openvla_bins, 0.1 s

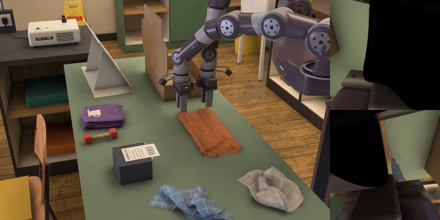R 178 -35 1708, 2 89 46, -28 -44 85, 35. L 70 -13 1679, 2 89 46, 28 43 -86, 34. Base. Camera 815, -1 -89 -47

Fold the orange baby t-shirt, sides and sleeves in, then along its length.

128 133 131 128 128 128 96 128 133 131 128 128 128 92 128 128 128
